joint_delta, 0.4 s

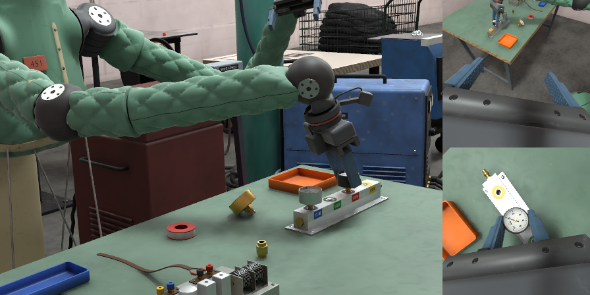R joints 77 16 -58 45 -107 81 -35, 1113 -125 915, 20 31 -93, 85 -53 0, 41. L joints 42 47 -3 112 99 -87 144, 730 346 1168, 36 -79 -49, -93 -29 -21, 110. Torso joints 595. Camera 1708 -1352 1316, -57 79 -24, 82 58 -4

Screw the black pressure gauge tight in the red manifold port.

R489521470591383472920492 L501500499499500500500500
